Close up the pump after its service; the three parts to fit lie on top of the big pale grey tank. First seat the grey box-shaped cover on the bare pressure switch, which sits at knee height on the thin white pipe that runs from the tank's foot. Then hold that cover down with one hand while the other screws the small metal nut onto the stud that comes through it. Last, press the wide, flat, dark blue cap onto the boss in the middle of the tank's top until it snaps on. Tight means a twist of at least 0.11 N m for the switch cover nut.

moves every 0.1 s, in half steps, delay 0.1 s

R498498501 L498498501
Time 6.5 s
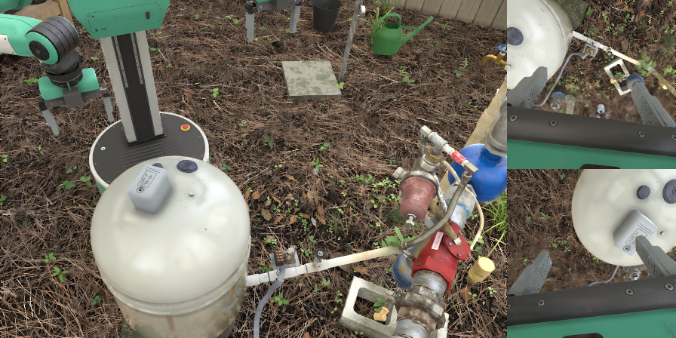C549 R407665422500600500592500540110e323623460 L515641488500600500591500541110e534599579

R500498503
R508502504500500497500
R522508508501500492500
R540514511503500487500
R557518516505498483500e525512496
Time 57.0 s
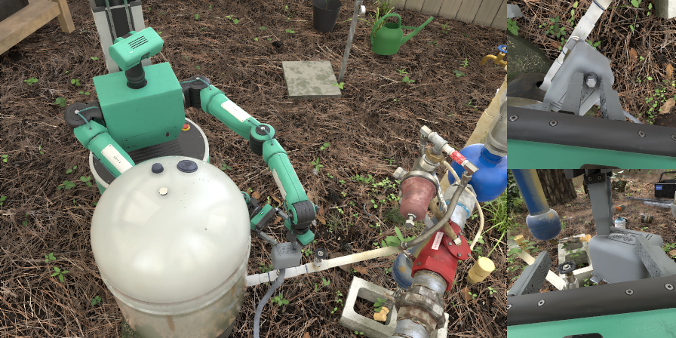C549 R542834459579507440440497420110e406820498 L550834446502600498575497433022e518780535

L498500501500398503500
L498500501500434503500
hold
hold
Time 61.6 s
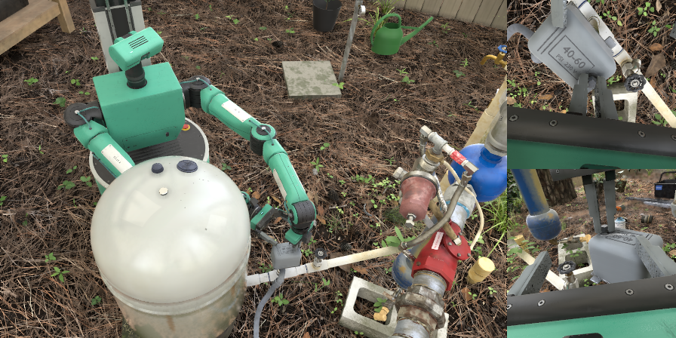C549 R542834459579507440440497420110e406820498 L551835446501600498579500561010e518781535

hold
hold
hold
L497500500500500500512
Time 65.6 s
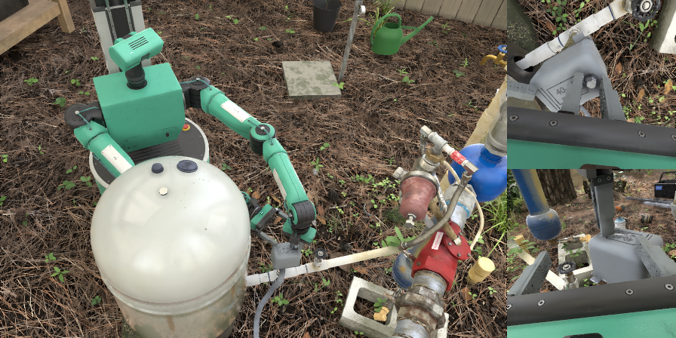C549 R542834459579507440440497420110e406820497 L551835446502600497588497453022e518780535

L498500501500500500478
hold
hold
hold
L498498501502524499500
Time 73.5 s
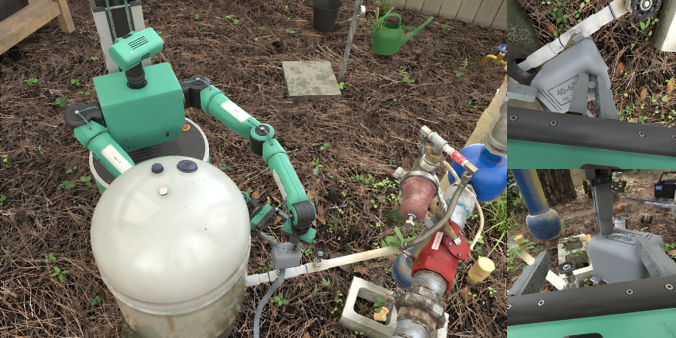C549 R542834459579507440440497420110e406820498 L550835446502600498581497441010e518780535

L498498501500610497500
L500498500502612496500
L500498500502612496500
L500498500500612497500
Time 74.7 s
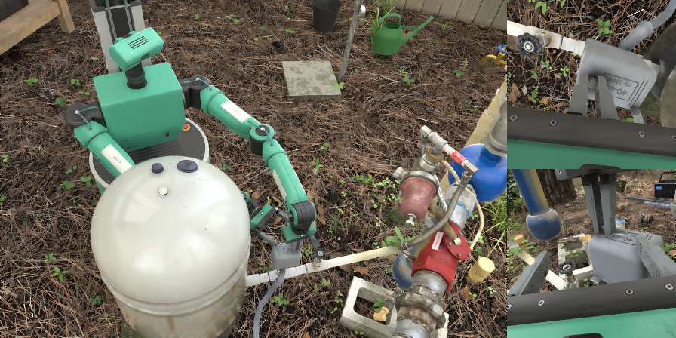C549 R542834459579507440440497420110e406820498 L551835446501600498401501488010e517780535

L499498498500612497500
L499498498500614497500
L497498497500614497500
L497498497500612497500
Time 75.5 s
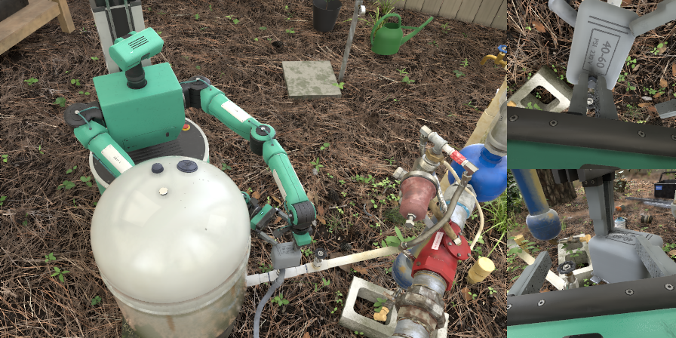C549 R542834459579507440440497420110e406820498 L551836446502600498493502600010e518781535

L497498500500612497500
L497498500502612499500
L497498500503612497500
L497498500500588497500
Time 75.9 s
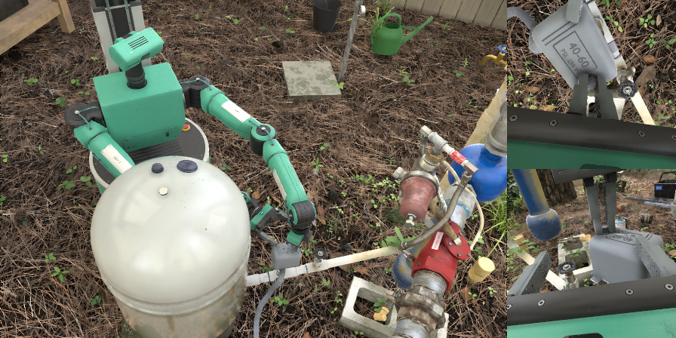C549 R542834459579507440440497420110e406820498 L551836446501600498567501574010e517781534

L497498500499546498500
hold
hold
L497498500500500500500
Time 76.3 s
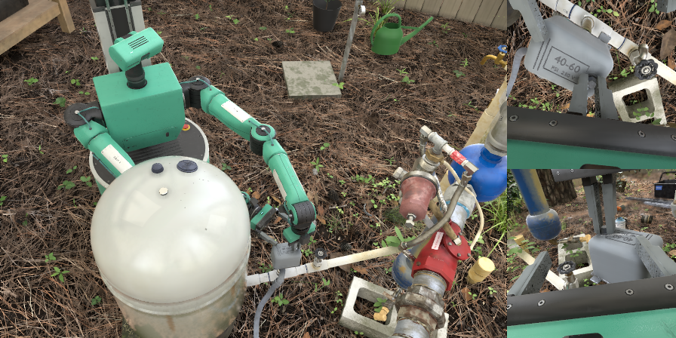C549 R542834459579507440440497420110e406820498 L551836446502600497586500551010e518781535

hold
hold
L497498500500500500512
hold
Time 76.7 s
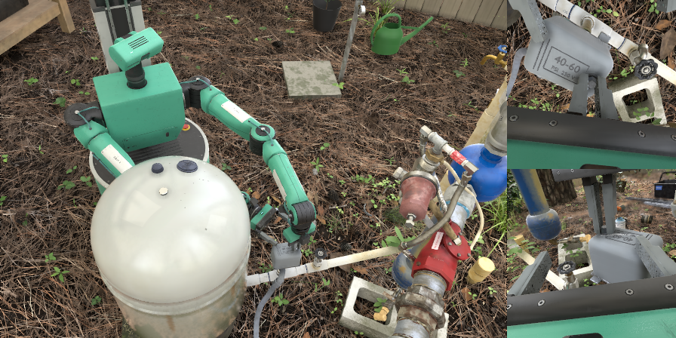C549 R542834459579507440440497420110e406820498 L551836446502600498586500551010e518781535

L498500501
hold
hold
L498500501
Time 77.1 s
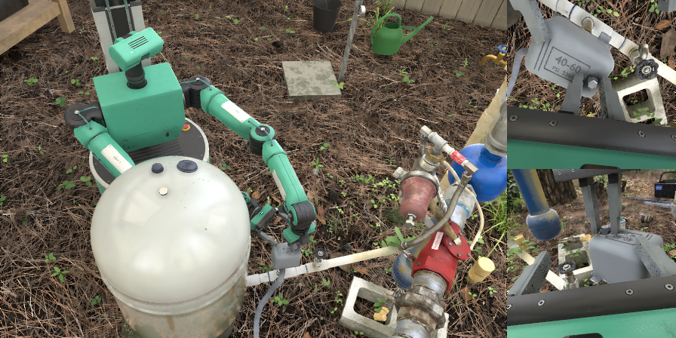C549 R542834459579507440440497420110e406820498 L550836446501600498586500550022e518781535

L498500501500476500500
L498500501498434501500
L498498501498404501500
L500498503500392503500
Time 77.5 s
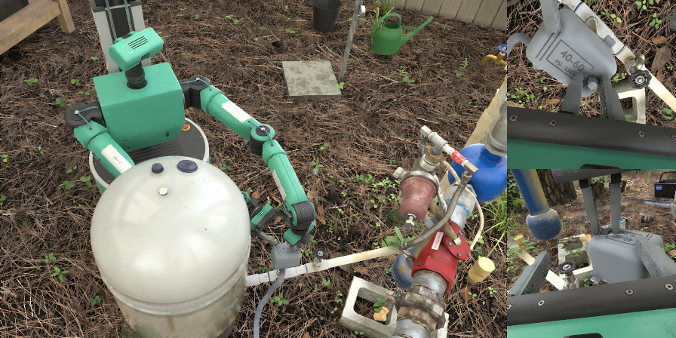C549 R542834459579507440440497420110e406820498 L550836446502600498560501580022e518781535

L498498501500390503500
L498500501497390503500
L498500501497392503500
L498498501498392501500
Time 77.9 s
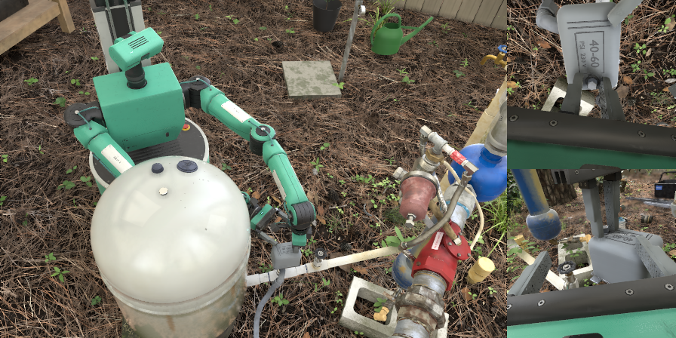C549 R542834459579507440440497420110e406820498 L551836446502600497486503599022e518781535

L497500500500392503500
L498500501498390504500
L498498501497390503500
L498498501498390501500
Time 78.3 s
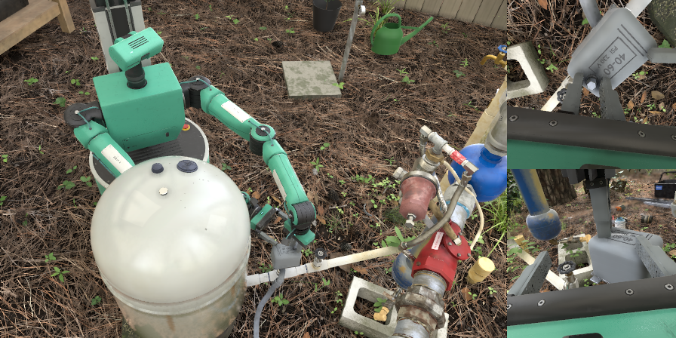C549 R542834459579507440440497420110e406820498 L550836446501600498420503560022e518781535

L500500500498390501500
L500500500500392503500
L497498500498392504500
L497498500497390503500
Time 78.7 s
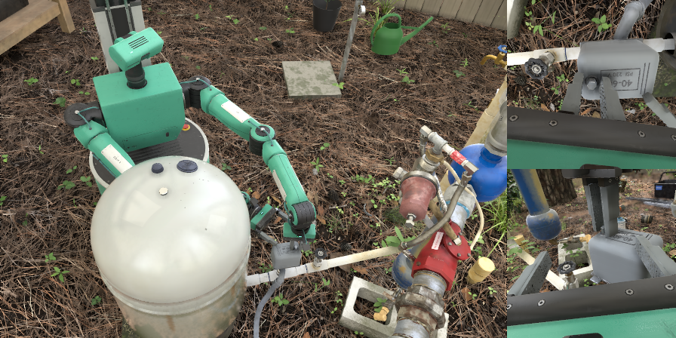C549 R542834459579507440440497420110e406820498 L550836446501600498401501486022e517781534

L500498503498414501500
L498500501500456500500
hold
hold
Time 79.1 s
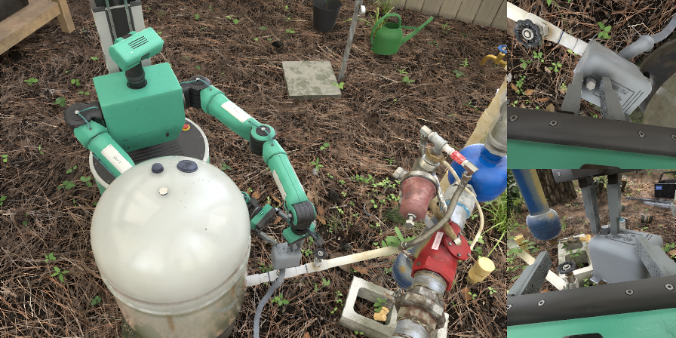C549 R542834459579507440440497420110e406820498 L550836446502600498414500449022e518781535

hold
L498496501500500500478
L498494501
hold
L497494500500508500500
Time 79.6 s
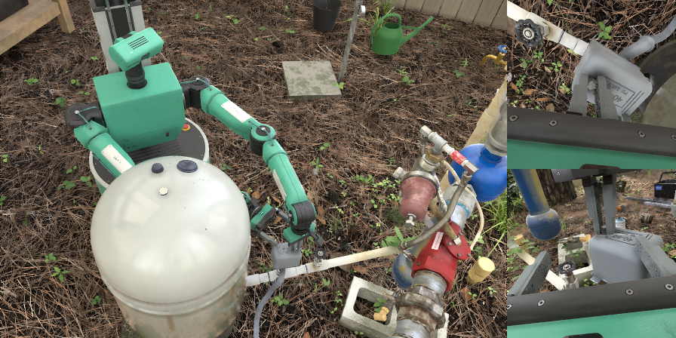C549 R542834459579507440440497420110e406820498 L551836446502600498414500449010e518781535

L497494500500542500500
L497494500500580497500
L497494500500602497500
L498494501500606497500
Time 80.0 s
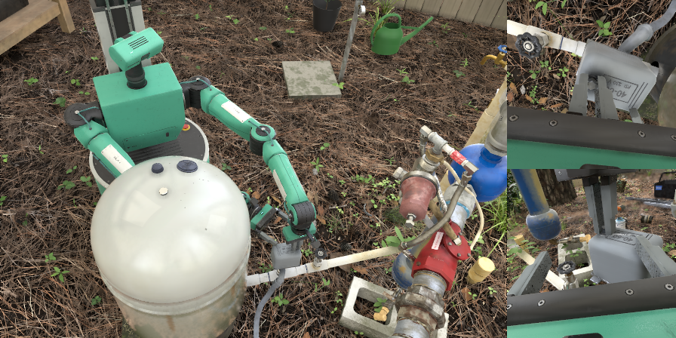C549 R542834459579507440440497420110e406820498 L551836446502600498401502484010e518781535

L498494501502606499500
L498494501500606497500
L498494501502606496500
L498494501502606496500
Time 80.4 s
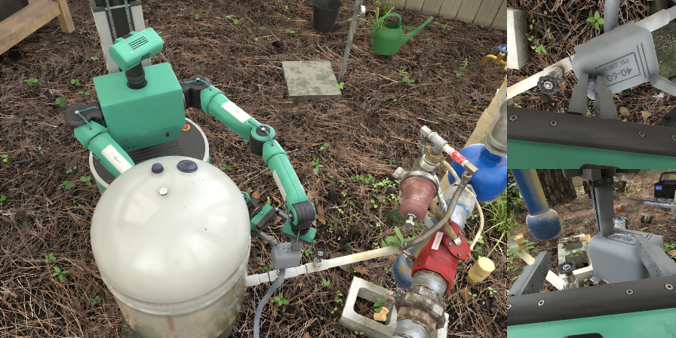C549 R542834459579507440440497420110e406820498 L550836446501600497418503557010e518781535

L498494501502606496500
L499494498500606497500
L499494498500606497500
L499494498500606497500
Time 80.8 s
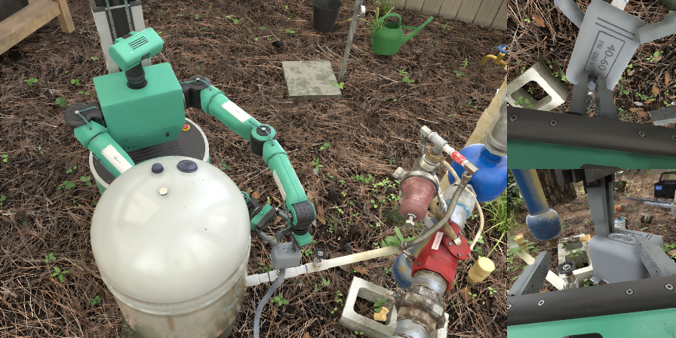C549 R542834459579507440440497420110e406820498 L550836446501600498480502598010e518781535

L500494500500606497500
L499494498500600497500
L499494498499564498500
L497494500499526498500
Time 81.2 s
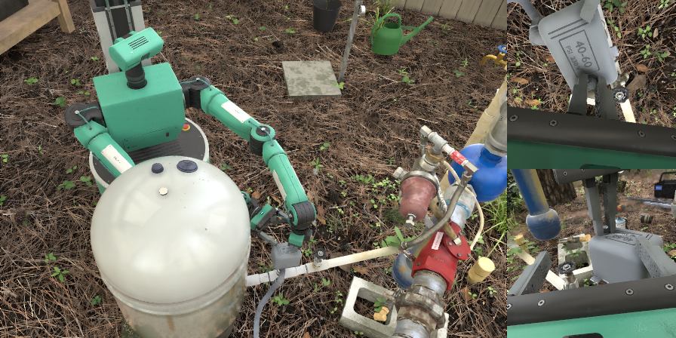C549 R542834459579507440440497420110e406820498 L551836446501600498549501587011e518781535

hold
hold
L497494500500500500529
hold
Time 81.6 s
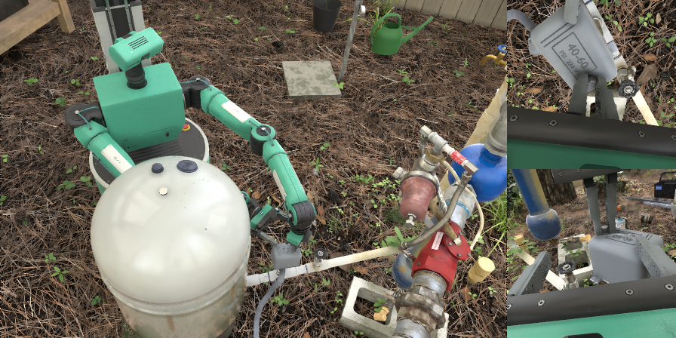C549 R542834459579507440440497420110e406820498 L551836446502600498553501585011e518781535

hold
hold
R497510500
R497498503 L500494503
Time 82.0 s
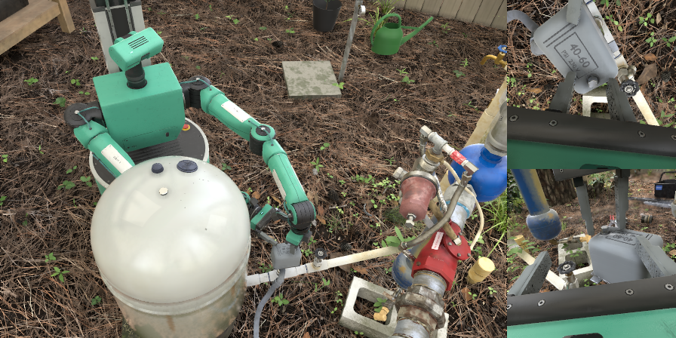C549 R542834459579507440440497420110e406820498 L550835446502600498553501585040e518781535

R491488508 L498484501500498500500
R475480517506506498500 L498470501500484500500
R459476523503512497500 L498458501500470500500
R444484530502516499500 L498448501500464500500
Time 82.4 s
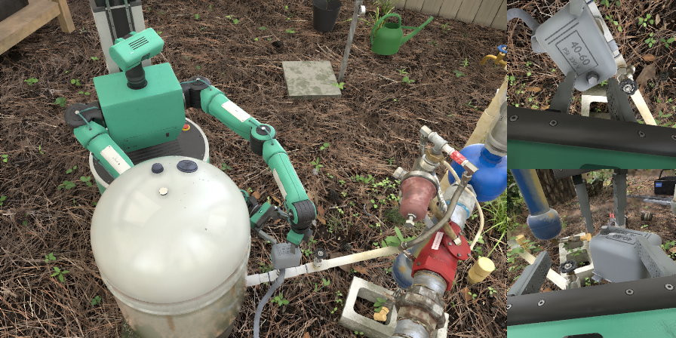C549 R539832462578508438438499422110e403821494 L551831446502600498547501588040e517778535

R434492533502518499500 L497442503500464500500
R431494535500520497500 L497436503500476500500
R434494533499520498500 L497438503
R447496527499516498500 L497446503
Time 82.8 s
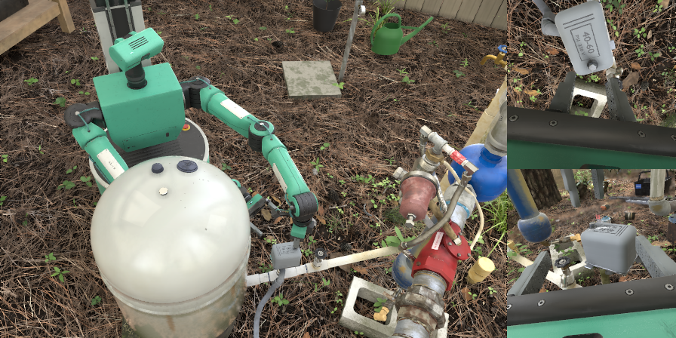C549 R526831469569508428428500431110e396828492 L551819446502600498528501596040e515772533

R464498519499512498500 L498460501
R481498508 L498478501
hold
hold
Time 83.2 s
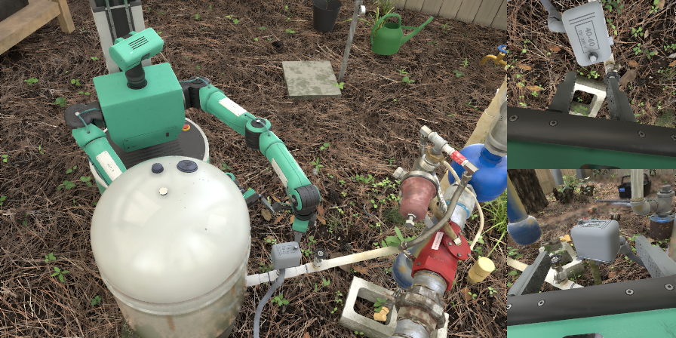C549 R519831472564507424423500436110e394830492 L550813445502600498528501596040e513769532

hold
hold
R498494501e503492500 L497492503e499494498
R498484501e503482500 L497484503e499486498
R498472501e501474502 L498472504e497476497
